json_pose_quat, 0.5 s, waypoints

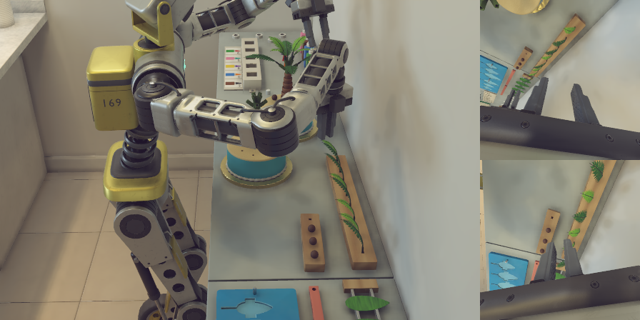R 450 -165 281, 0 0 -100, 91 42 0, 13. L 493 153 394, 16 -45 -88, 94 34 0, 37. Base. Camera 135 -1393 1001, 7 84 -54, 100 -9 -1
{"right": {"position": [0.450, -0.165, 0.281], "rotation": [0.003, -0.540, -0.842, -0.001], "gripper": 0.013}, "left": {"position": [0.493, 0.153, 0.394], "rotation": [0.202, 0.558, 0.792, -0.140], "gripper": 0.037}, "base": [0.000, 0.000, 0.000]}

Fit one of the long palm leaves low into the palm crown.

{"right": {"position": [0.492, -0.260, 0.201], "rotation": [0.003, -0.275, -0.961, 0.000]}, "left": {"rotation": [0.201, 0.560, 0.792, -0.137]}}
